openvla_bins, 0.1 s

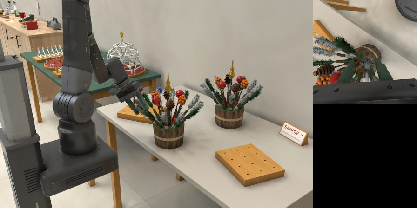R -66 25 1400, 54 81 22, -77 36 53, 48. Base. Camera 756, -3 -92 -39

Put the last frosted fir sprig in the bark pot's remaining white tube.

128 128 128 128 128 128 111 128 128 128
